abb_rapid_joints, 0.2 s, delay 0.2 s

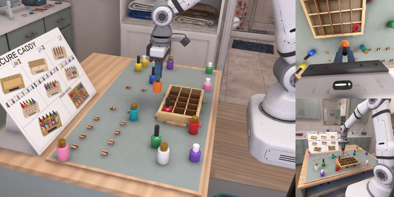R joints -10 17 111 0 52 11, 522 83 147, 0 0 -100, 1 100 0, 14. Torso joints 522. Base. Camera 336 1026 601, 20 -84 -50, -97 -25 4
MoveAbsJ [-10.2,17.2,110.9,-0.1,51.6,10.7], vmax, fine, tool0;
g_MoveTo 13.9;
Set_torso [522.0];
Set_base [0.0,0.0,0.0];

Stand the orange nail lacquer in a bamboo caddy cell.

MoveAbsJ [-13.3,12.5,120.4,0.1,47.2,13.7], vmax, fine, tool0;
g_MoveTo 0.0;
